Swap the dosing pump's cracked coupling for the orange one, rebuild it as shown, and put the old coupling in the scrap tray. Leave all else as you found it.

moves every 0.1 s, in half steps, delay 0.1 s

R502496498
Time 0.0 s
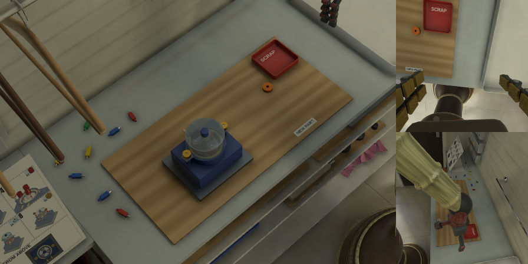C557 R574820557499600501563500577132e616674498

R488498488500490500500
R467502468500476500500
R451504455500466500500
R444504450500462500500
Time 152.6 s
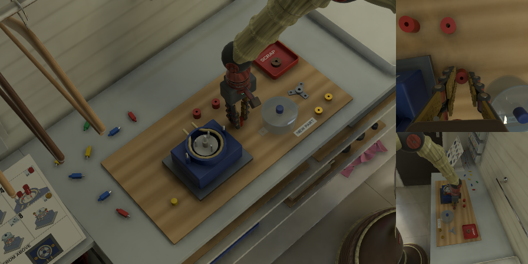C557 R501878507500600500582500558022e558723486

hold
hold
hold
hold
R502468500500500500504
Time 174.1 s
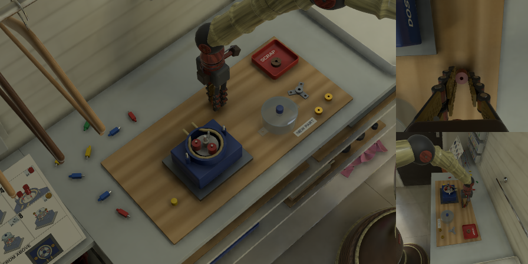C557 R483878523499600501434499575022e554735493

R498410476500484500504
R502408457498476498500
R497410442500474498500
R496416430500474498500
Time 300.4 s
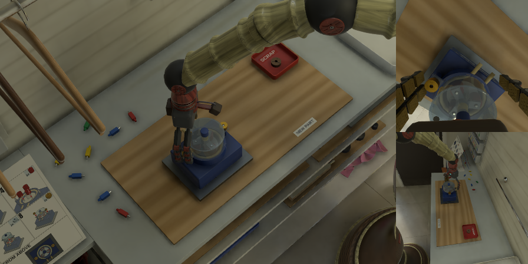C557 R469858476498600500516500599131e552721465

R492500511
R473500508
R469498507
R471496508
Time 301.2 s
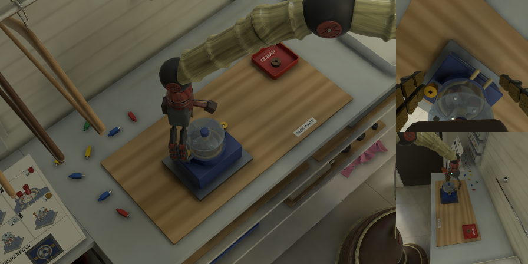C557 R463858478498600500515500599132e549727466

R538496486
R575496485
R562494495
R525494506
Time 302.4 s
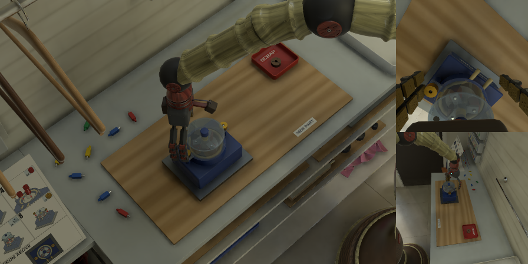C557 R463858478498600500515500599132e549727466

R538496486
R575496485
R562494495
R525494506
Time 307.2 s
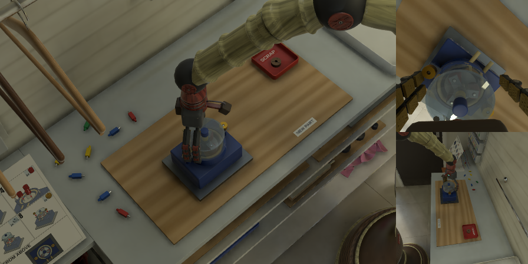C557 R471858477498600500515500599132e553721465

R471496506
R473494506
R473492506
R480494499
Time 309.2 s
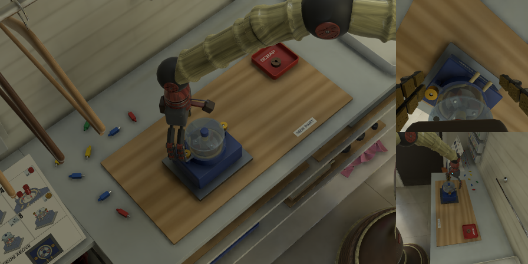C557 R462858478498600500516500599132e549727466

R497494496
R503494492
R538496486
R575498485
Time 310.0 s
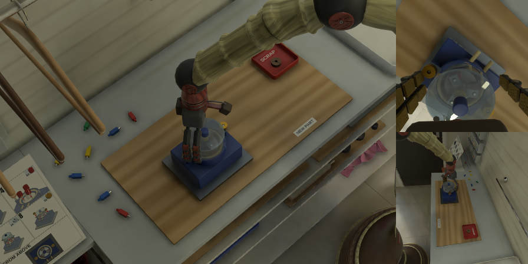C557 R472858477497600500516500599132e553720465

R467498507
R471496508
R473494506
R473492506
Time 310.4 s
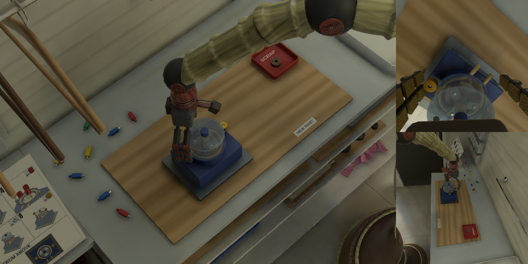C557 R465858478499600500515500599132e550724466

R482494499
R495494495
R537496488
R573496485
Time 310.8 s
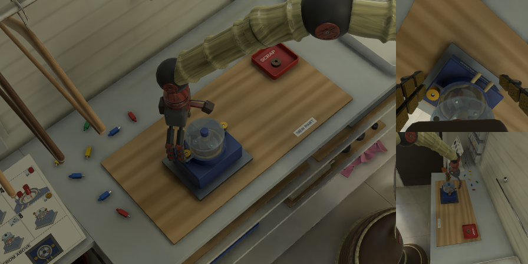C557 R462858478498600500516500599131e549727466

R564494495
R525494506
R492498511
R475500508
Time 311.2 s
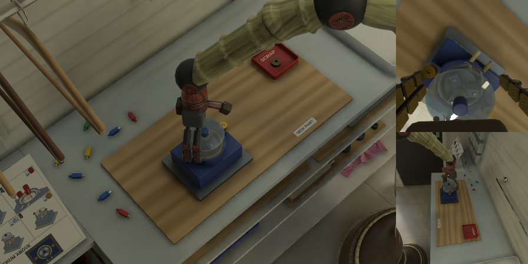C557 R472858477497600500515500599132e553720465

R469498509
R471496506
R473494506
R473494506
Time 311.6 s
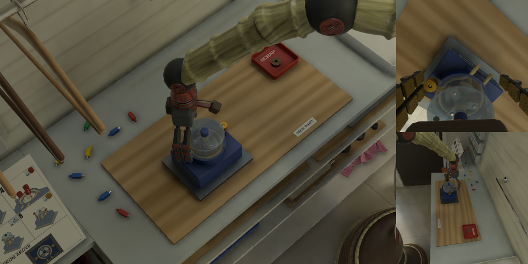C557 R465858478498600500515500599132e550724466

R480494501
R495496493
R536496487
R575496485
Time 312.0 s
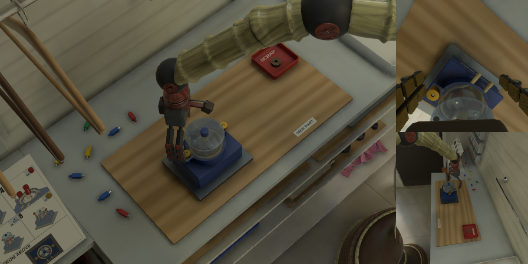C557 R462858478498600500516500599131e549727466

R564494495
R527494506
R492498511
R475500508
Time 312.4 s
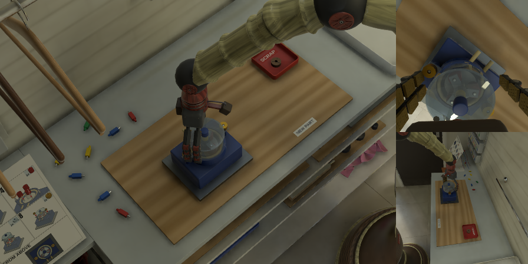C557 R472858477497600500516500599132e553720465

R467498509
R471496506
R473494506
R473492506
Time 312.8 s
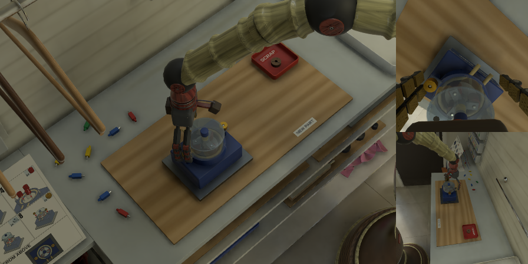C557 R465858478498600500515500599131e550724466

R482494499
R495494493
R536496487
R575496487
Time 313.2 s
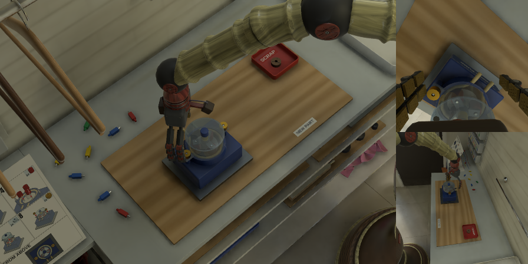C557 R462858477498600500516500599131e549727466

R564494497
R525494506
R489498510
R475500508
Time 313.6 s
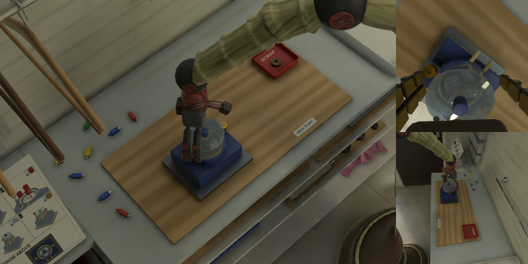C557 R472858477497600500516500599132e553720465

R469498509
R471494506
R473494506
R471492506
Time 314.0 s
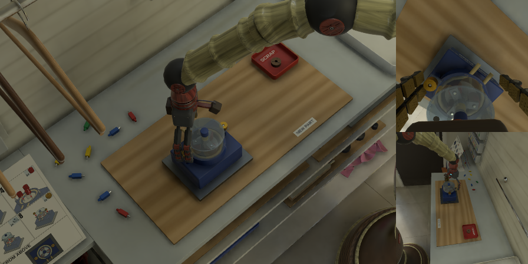C557 R466858478498600500515500599132e550724466

R483494507
R493494505
hold
hold
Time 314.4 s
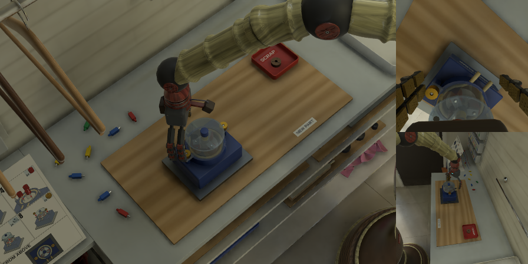C557 R462858478499600500515500599132e549727466

R498494498
R501494492
R536496487
R575496485
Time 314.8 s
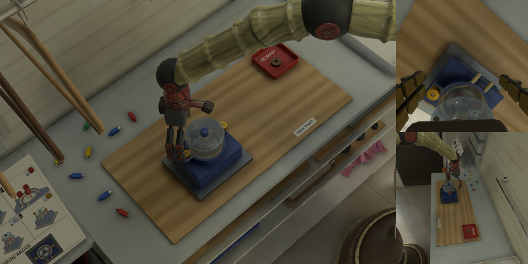C557 R462858478498600500516500599131e549727466

R564494495
R525494506
R492498511
R475500508
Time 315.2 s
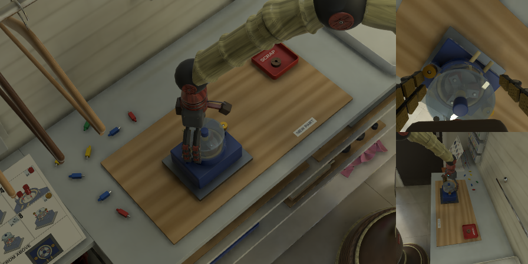C557 R472858477497600500516500599132e553720465

R467496507
R469494507
R473494506
R473492506
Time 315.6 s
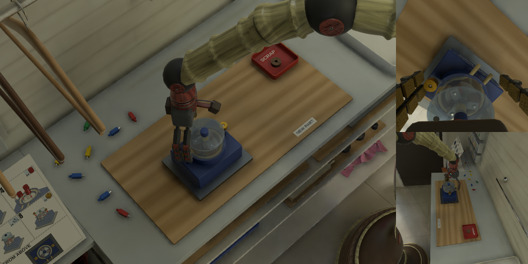C557 R465858478499600500515500599132e550724466

R485496506
hold
R500494502
hold
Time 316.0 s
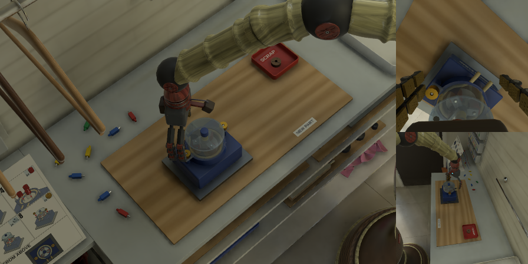C557 R462858478498600500515500599132e549727466

R502494500500498502460
R497490490500486500460
R493484477500472500460
R493482469500464500500
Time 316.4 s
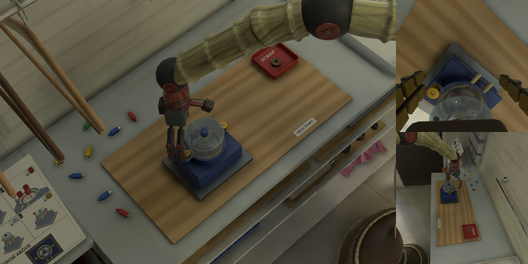C557 R461857477498600500508500600131e549727466

R499482466500464500460
R501482467500464500460
R502482469500464502460
R504488469500464502460
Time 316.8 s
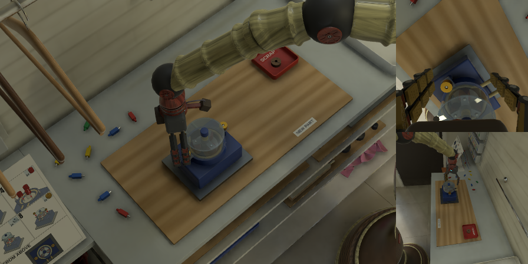C557 R460854470498600500481500598102e549726462

R507492469500464500460
R512494470500464500460
R512494474500466500460
R514494486500478500460
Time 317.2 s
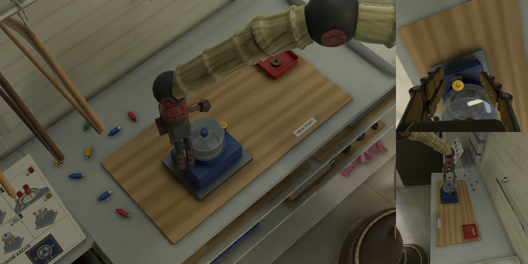C557 R461853464498600500456499590065e549724458

R512496498500492500460
R511496504500500500462
R511496506
hold
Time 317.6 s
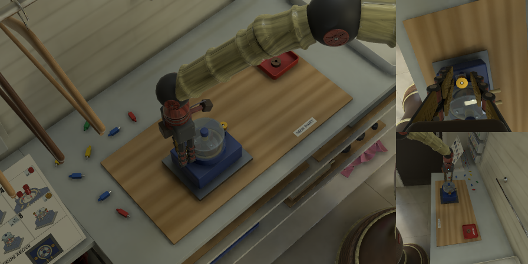C557 R463853463498600500450499587029e550722458

hold
hold
hold
hold
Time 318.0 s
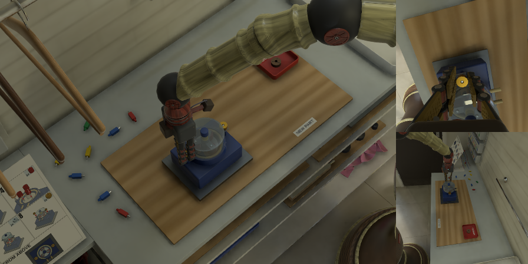C557 R463853463498600500450499587022e550722458

hold
hold
R502496502500506500500
R502496502500510500500
R502496502500512500500
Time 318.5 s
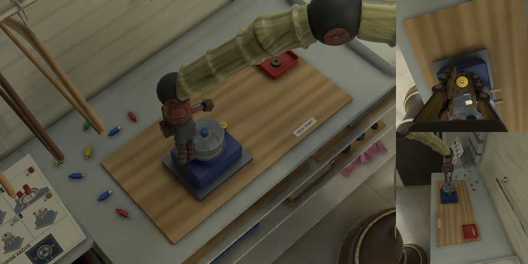C557 R463853463498600500452499588021e550722458

R502496502500512500500
R502496502500510502500
R502496502500508502500
hold
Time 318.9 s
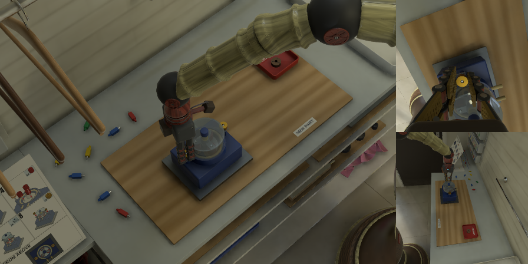C557 R463853463498600500459500591021e550722458

R502496502500504500490
R502494502500504500500
R502494502500504500500
R502494502500508502500
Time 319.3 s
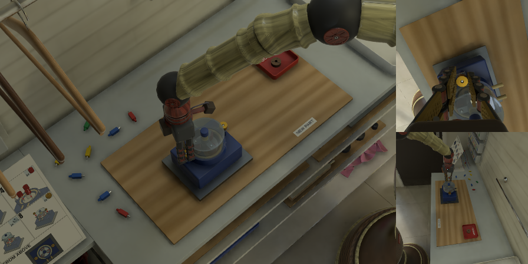C557 R463853463498600499462500592021e550722458

R502494502500512502500
R502494502500512500500
R502494502500512500500
R502494502500512500500
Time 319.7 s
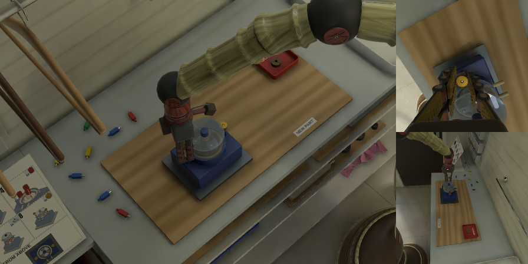C557 R463853463498600499469500595020e550722458

R502494502502512500500
hold
R502494500500502502500
hold
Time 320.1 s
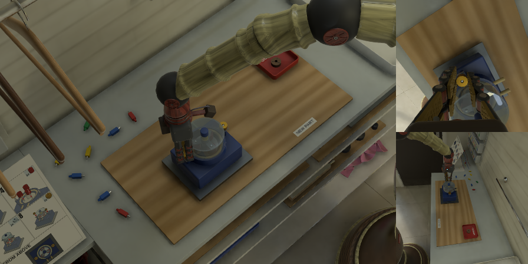C557 R463853464499600500476500597020e550722458

hold
R502494500500500500540
R502494500500500500540
R502494500500500500540
R502494500500500500540
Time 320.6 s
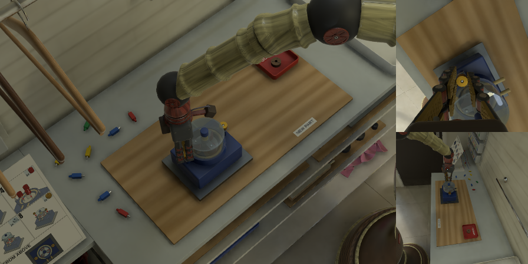C557 R463853464498600500476500597020e550722458

R504498501500500500540
R504498501500500500540
R504496499500500500540
R504496499500500502540
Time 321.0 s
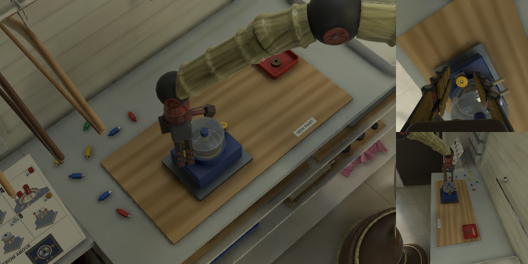C557 R463853464498600500476500597049e550722458

R504496499500500502540
R504496499500500500540
R502496500500500500540
R502496502500500500540
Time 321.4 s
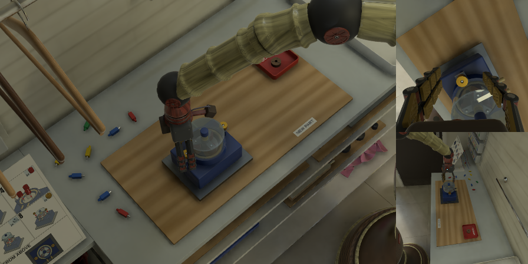C557 R463853464498600500476500597085e550722458

R504496501500500500538
hold
hold
hold
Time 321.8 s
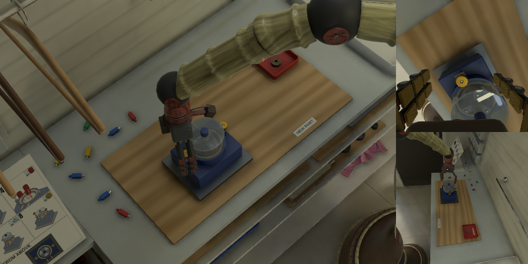C557 R463853464498600500476500597120e550722458

hold
hold
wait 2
R514502514500514500500
R525508531500530500500
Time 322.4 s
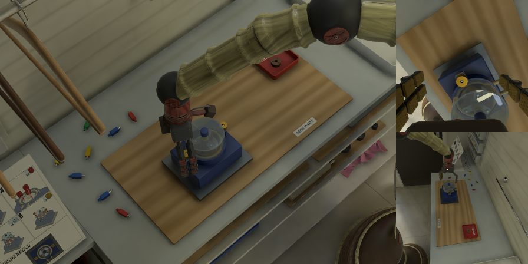C557 R463853464498600500476500597132e550722458

R530512540498536500500
R528512540498536500500
R528510536500536500500
R527508534500532500500
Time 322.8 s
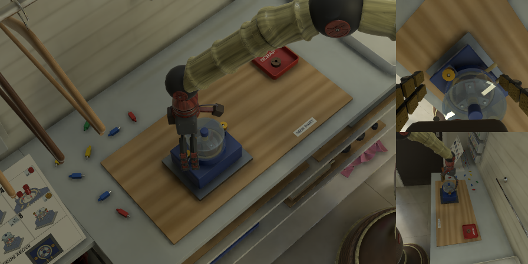C557 R468856471498600499500501600132e552721462

R522506527500520500500
R511500519
R492494511
R479494507
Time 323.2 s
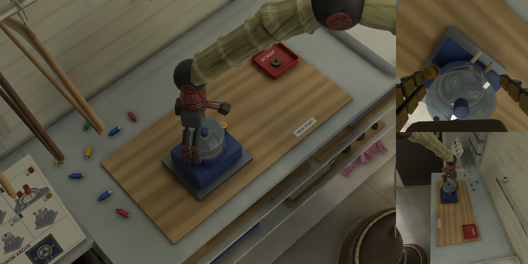C557 R472858477498600499516501599132e553720466

R469496509
R467496509
R469496509
R471494506
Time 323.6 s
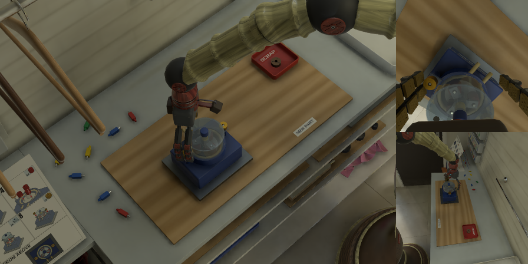C557 R466858478499600499515501599132e550725466

R481492507
hold
hold
hold
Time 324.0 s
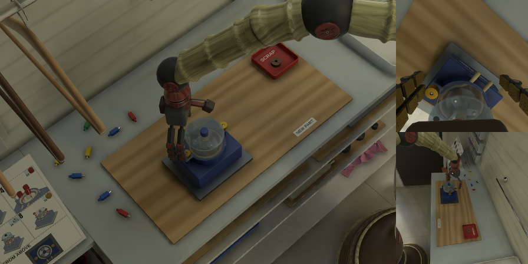C557 R462858478499600500515501599132e549727466

R498494498
R501494492
R538496486
R575496485
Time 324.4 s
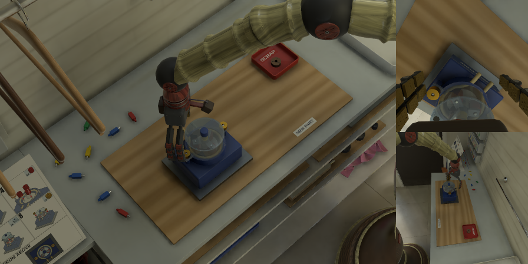C557 R462858478498600500515501599132e548727466

R564494495
R527494506
R491498509
R475500508
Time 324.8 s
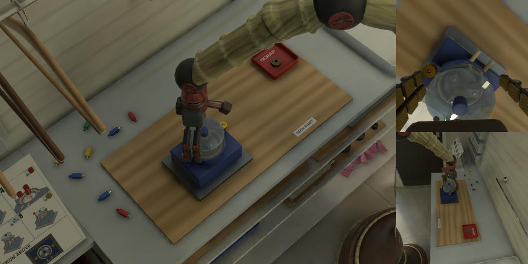C557 R472858477498600500515501599132e553720465

R467498507
R471496506
R471492506
R474492504
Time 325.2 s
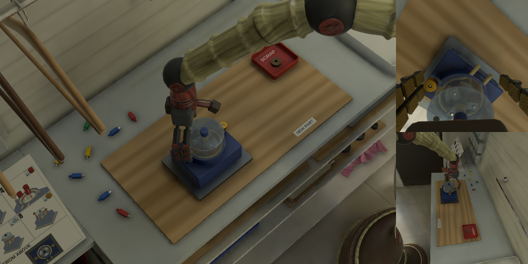C557 R465858478499600499515501599132e550725466

R480492499
R495496493
R538498486
R575496487
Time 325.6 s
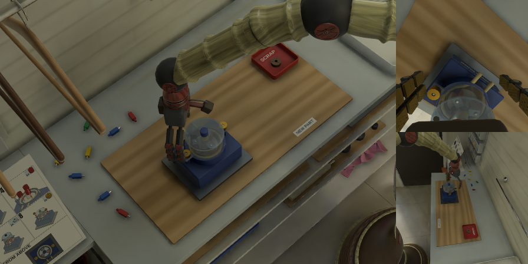C557 R462858477498600500515501599132e548727466

R564494497
R527494506
R491498509
R475500508
